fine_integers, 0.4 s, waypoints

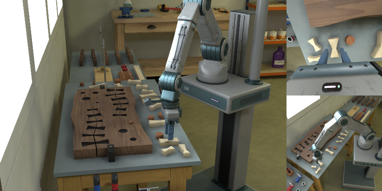R 521 228 48, -1 -1 -100, -43 -90 1, 39. Base. Camera 1357 1238 723, -54 -76 -36, -82 57 0
52130,22822,4769,30519,-6859,-63,3914,0,0,0

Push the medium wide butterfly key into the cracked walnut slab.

52157,22868,2661,30601,-6879,0,3914,17,0,3
